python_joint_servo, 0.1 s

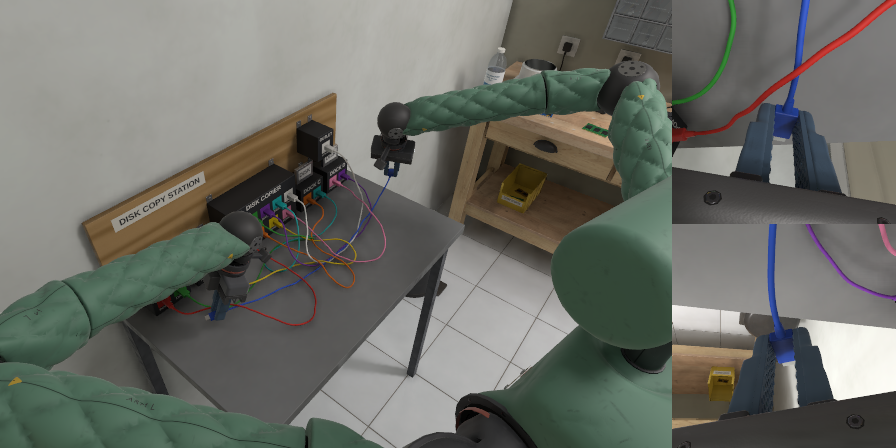R joints 113 42 -119 102 -97 77 -77, 846 -264 132, 24 -24 -94, 70 71 0, 16. L joints 108 55 -117 121 -97 92 -26, 657 322 69, 1 35 -94, -100 2 0, 16. Torso joints 590. Camera -11 442 875, 64 -40 -65, -50 -86 3
right.servo_j([1.969, 0.733, -2.083, 1.776, -1.685, 1.343, -1.339])
right.gripper.move(0.016)
left.servo_j([1.878, 0.952, -2.043, 2.113, -1.696, 1.606, -0.457])
left.gripper.move(0.016)
torso.move(0.590)

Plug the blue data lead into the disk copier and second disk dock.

right.servo_j([1.998, 0.723, -2.060, 1.790, -1.662, 1.328, -1.481])
right.gripper.move(0.000)
left.servo_j([1.895, 0.933, -2.048, 2.102, -1.717, 1.580, -0.592])
left.gripper.move(0.000)
torso.move(0.588)
